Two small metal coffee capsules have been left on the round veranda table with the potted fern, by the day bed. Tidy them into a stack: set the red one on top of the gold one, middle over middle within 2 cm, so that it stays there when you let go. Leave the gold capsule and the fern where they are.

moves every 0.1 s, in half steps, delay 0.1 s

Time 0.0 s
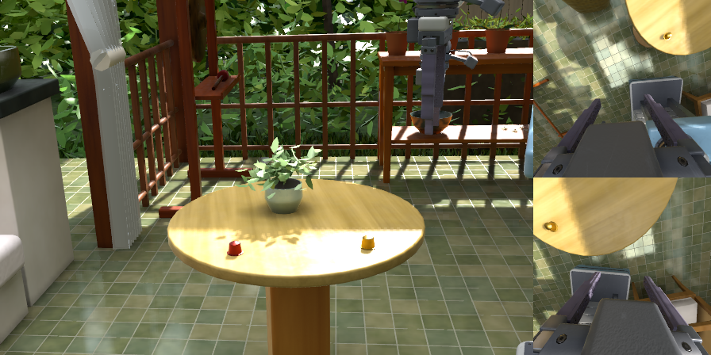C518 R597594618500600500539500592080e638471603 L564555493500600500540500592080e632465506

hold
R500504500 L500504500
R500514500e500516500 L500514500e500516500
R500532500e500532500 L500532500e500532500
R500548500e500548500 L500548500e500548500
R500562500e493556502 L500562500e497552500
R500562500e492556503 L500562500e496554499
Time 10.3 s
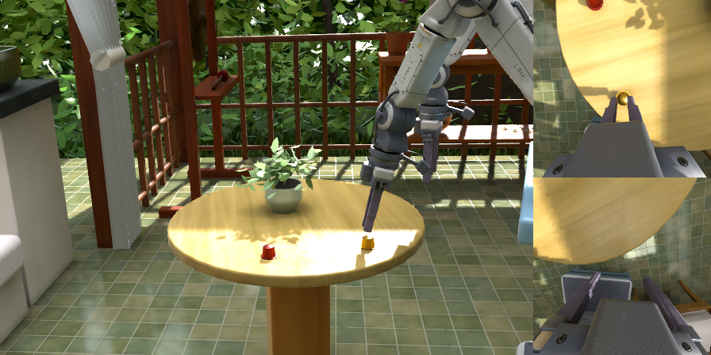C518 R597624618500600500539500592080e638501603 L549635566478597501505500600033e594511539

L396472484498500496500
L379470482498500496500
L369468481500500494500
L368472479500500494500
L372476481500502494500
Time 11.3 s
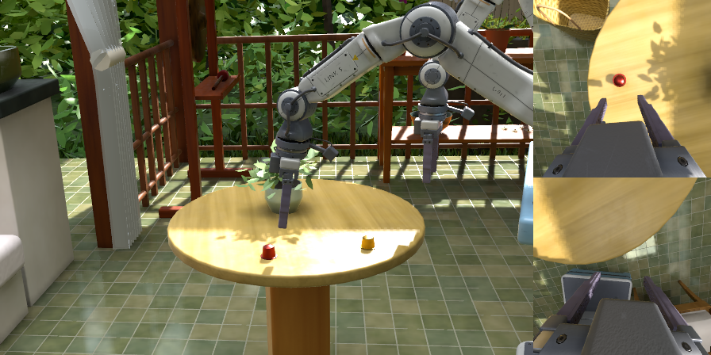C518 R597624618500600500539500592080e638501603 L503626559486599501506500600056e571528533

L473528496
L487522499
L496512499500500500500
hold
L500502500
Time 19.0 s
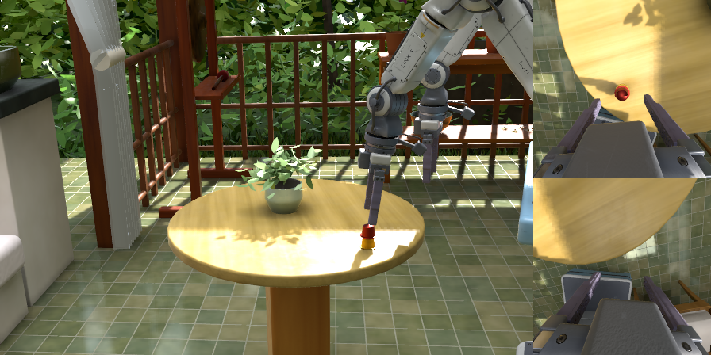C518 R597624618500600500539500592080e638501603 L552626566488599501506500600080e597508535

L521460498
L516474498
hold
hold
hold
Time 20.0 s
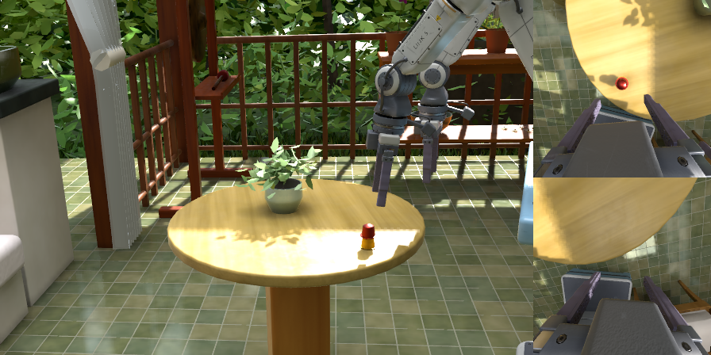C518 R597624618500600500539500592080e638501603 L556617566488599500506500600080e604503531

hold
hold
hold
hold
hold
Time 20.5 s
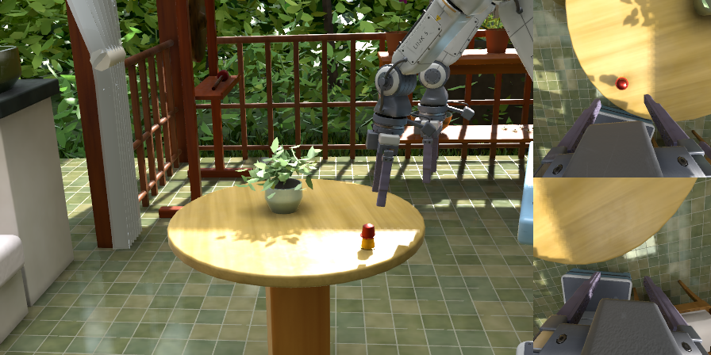C518 R597624618500600500539500592080e638501603 L556617566488599500506500600080e604503531

done
